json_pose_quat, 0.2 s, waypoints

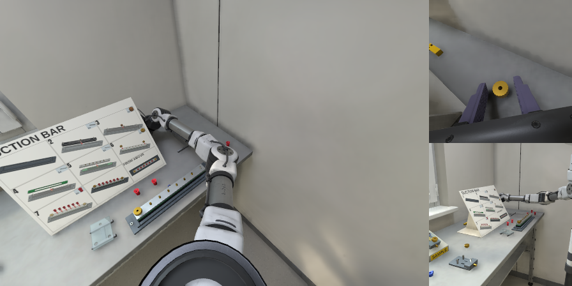R 903 295 23, 15 80 -59, 98 -18 0, 41. Base. Head -9 46. Camera 250 -13 598, 69 -11 -72, -16 -99 0
{"arm": {"position": [0.903, 0.295, 0.023], "rotation": [0.291, -0.686, -0.569, -0.349], "gripper": 0.041}, "base": [0.000, 0.000, 0.000], "head": [-0.159, 0.799]}

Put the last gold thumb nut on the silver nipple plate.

{"arm": {"position": [0.902, 0.296, 0.022], "gripper": 0.001}}
